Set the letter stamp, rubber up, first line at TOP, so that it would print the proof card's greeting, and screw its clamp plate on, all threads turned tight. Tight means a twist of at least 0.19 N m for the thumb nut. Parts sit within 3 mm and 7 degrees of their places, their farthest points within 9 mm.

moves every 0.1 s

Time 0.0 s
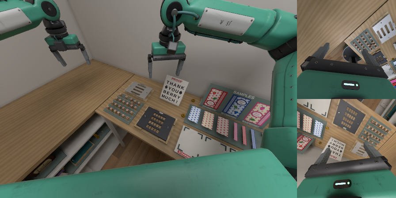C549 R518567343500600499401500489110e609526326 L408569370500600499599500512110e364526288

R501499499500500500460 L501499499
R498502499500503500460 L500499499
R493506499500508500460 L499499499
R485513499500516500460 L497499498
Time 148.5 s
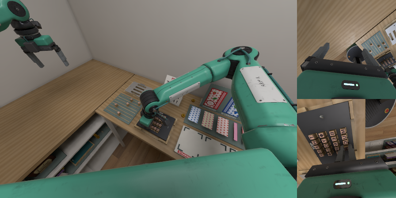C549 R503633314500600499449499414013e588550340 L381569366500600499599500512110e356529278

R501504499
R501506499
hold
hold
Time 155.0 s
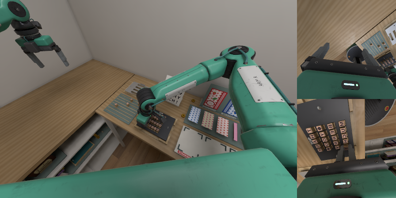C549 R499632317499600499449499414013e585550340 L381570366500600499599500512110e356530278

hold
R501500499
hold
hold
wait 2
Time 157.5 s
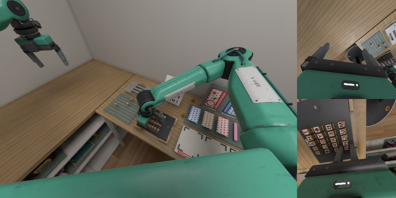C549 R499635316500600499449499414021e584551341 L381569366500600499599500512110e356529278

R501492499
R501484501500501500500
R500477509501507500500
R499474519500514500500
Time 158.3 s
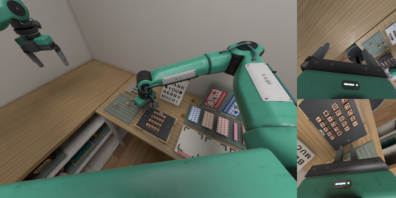C549 R497624337500600499420499440021e587545339 L381569366500600499599500512110e356529278

R495499554501526500500
R495498553501526501500
R496499554501526501500
R496499554501526500500
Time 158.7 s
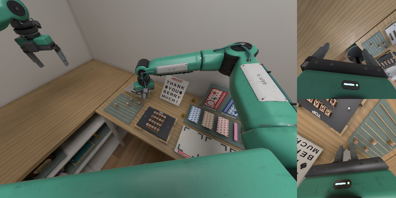C549 R495624362500600499403500476021e584547340 L381569366500600499599500512110e356529278

R495499554501526500500
R495499554501526500500e475504504
R496499554501526500500
R496499553501525500500
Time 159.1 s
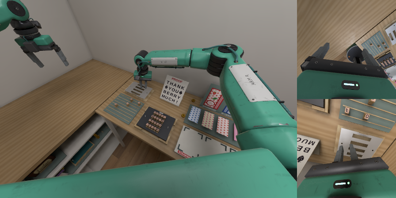C549 R493624386500600499401500515021e573549342 L381569366500600499599500512110e356529278

R496500548501523500500
R496502541501520500500
R497505531501515500500
R499507521501511500500
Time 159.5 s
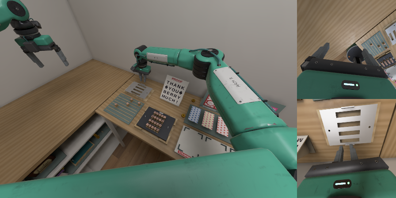C549 R491625404501600499410501544021e560553343 L381569366500600499599500512110e356529278

R500508511501507500500
R500508504
hold
hold
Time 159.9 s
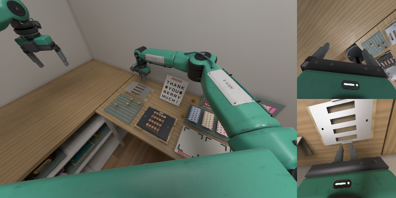C549 R491629407501600499413501550021e556556343 L381569366500600499599500512110e356529278

hold
hold
hold
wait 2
R501503499500501500535
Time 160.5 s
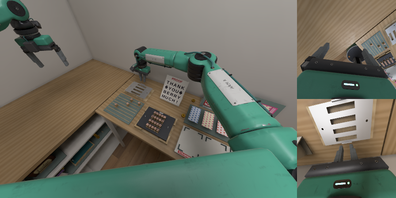C549 R491629407501600500413501550023e556556343 L381569366500600499599500512110e356529278

R501507500
R501513500
R501517500501501501500
R501516499
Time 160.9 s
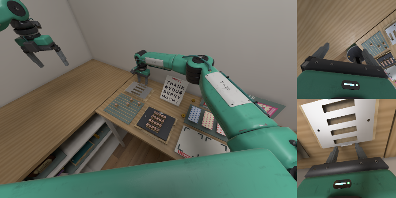C549 R491634408500600500414500551056e555559343 L381569366500600499599500512110e356529278

R502512499
R501508498
R501504498
R501501499
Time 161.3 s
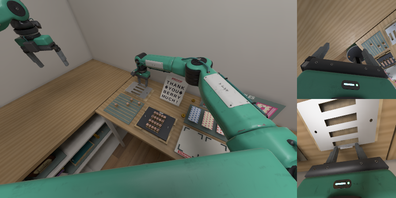C549 R491638408500600500414500551056e555562342 L381569366500600499599500512110e356529278

hold
hold
hold
R502499499500500500460
R501499499500500500460
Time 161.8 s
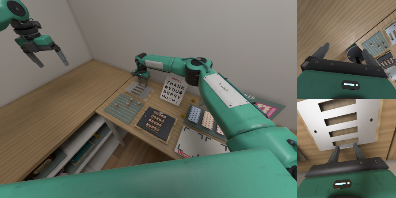C549 R491639408500600500414500551039e555562342 L381569366500600499599500512110e356529278

R501499498500500500460
R501499498500500500490
R502499499500500500490
R501499499500500500490
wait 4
R502494499
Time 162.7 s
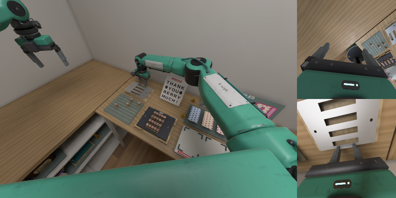C549 R490639408500600500414500551039e555562342 L381569366500600499599500512110e356529278

R502488498
R502479497
R503474493
R507475480
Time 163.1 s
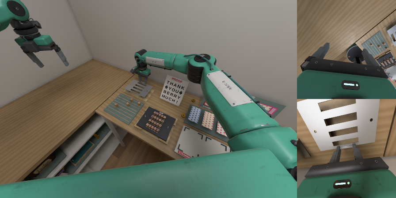C549 R491633407501600501414500551039e558557343 L382569366500600499599500512110e356529278

R512481466
R515490457e536484499
R516496452
R517499451
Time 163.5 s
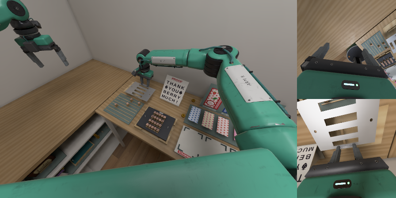C549 R496626390500600501414500551039e574549342 L381569366500600499599500512110e356529278

R517500451
R518500451
R520500452498500500500
R521500453
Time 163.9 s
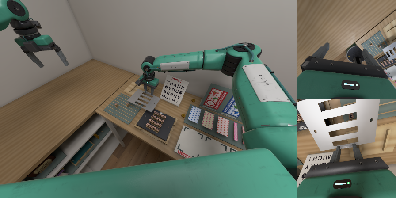C549 R502626372500600501414500551039e589547339 L381569366500600499599500512110e356529278

R522500453
R523499454e528494490
R524500455e528494489
R524500458
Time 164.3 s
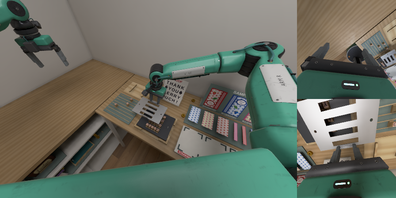C549 R512626353500600500414500551039e601544334 L381569366500600499599500512110e356529278

R522501462
R517502471
R512504478
R507505487
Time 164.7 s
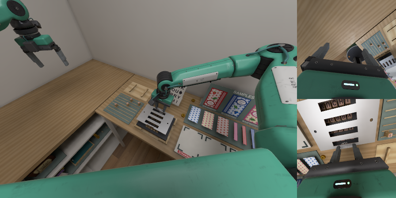C549 R520627338500600500414500551039e609544331 L381569366500600499599500512110e356529278

R504506493
hold
R501501499
hold
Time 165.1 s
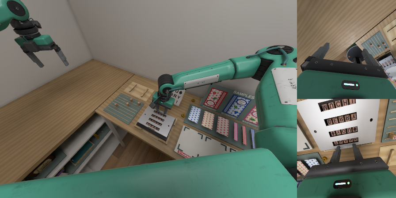C549 R521629336500600499414501551039e610546331 L381569366500600499599500512110e356529278

hold
R500499499500500501500
hold
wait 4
R501500499
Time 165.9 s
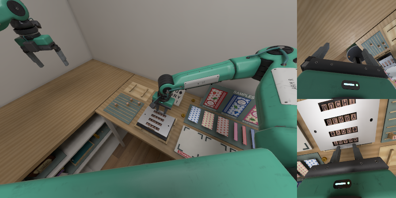C549 R521629336500600499414500551039e610546331 L381569366500600499599500512110e356529278

R501502499500501500500
R501503499
R501502500
R501501499
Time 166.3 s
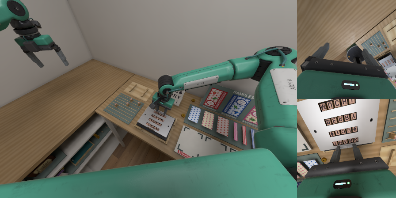C549 R521631336500600500414500552039e610546331 L381569366500600499599500512110e356529278

R500501499
R500500498
R500500498
R501500499
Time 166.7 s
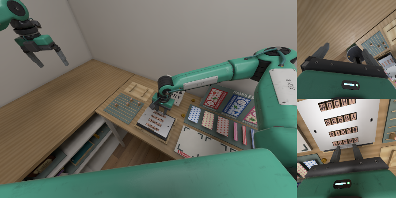C549 R521631336500600500414500552039e609547331 L381569366500600499599500512110e356529278

hold
R501501499
R501501499
R501501499
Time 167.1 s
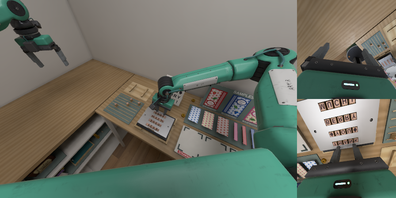C549 R521632336500600500414500552039e609547331 L381569366500600499599500512110e356529278

hold
hold
hold
R501501499
R501504499
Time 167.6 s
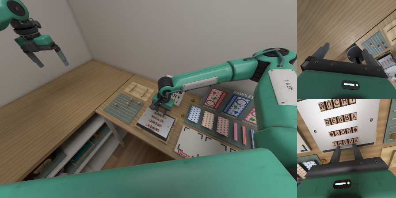C549 R521633336500600500414500552039e609548331 L381569366500600499599500512110e356529278

R501505499
R500504499
R500502499e499500501
Re498498501
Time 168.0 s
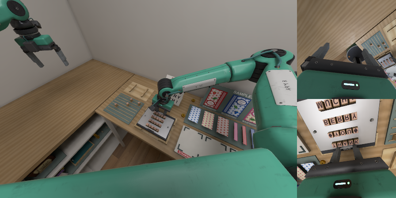C549 R521635336500600500414500552039e609549331 L381569366500600499599500512110e356529278

R501499499
hold
hold
hold
R500499499500500500510
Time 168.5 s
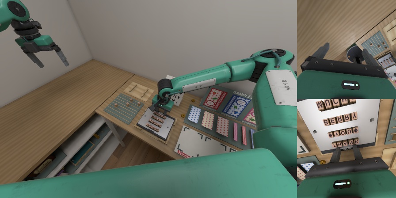C549 R521636336500600500414500552039e609549331 L381569366500600499599500512110e356529278

hold
hold
hold
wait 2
R501494499500498500500
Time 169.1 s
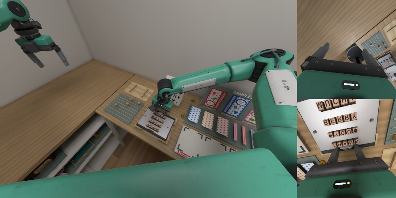C549 R521635336500600499414500551049e608549332 L381569366500600499599500512110e356529278

R503487498500494500500
R510479498500484500500
R520476499500473500500
R530481499500467500500
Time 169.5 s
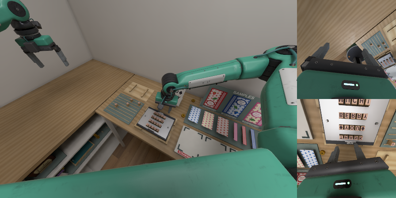C549 R527627336500600500403500524049e614545328 L381569366500600499599500512110e356529278

R538490498500465500500e535495476
R542496498500464500500e535498473
R542499499500463500500e536502471
R541502499500463499500e534504471
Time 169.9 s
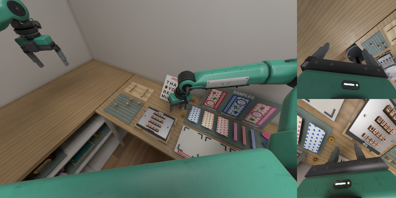C549 R544625336499600500405499470049e630543316 L381569366500600499599500512110e356529278

R540506499500464499500e529506472
R534513499500466499500e523508477
R526520499500469500500e515510484
R515521499500476500500
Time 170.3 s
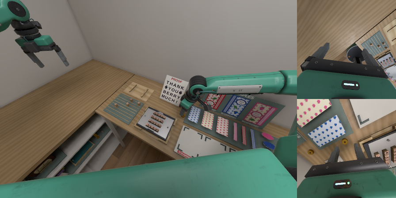C549 R557632336499600499429499429049e640547306 L381569366500600499599500512110e355530278

R507518499501483499500
R502513499501491499500
R500509499
hold
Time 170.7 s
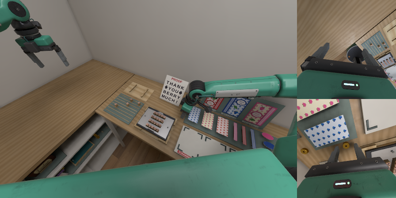C549 R558638335500600500438500421049e641550305 L381569366500600499599500512110e356529278

hold
hold
R500500499
hold
R501504500
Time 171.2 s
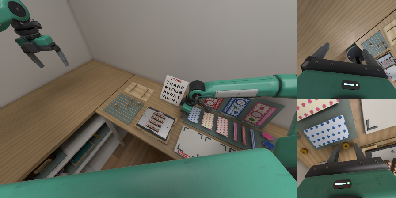C549 R558638335500600500438500422049e640550306 L381569366500600499599500512110e356530278

R501507501
R501509500
R500508499
R500505499
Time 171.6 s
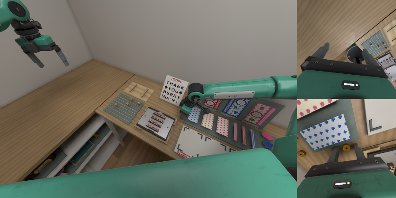C549 R558642336500600500438500422049e640551306 L381569366500600499599500512110e355529278

R500502499
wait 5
R500500500
hold
hold
R500499499
hold
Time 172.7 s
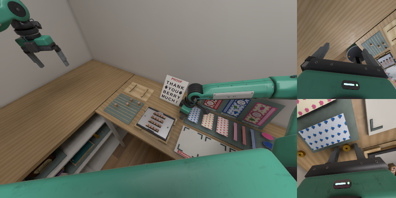C549 R558642336500600500438500422049e640552307 L381569366500600499599500512110e356529278

R500499499500500500467
hold
hold
hold
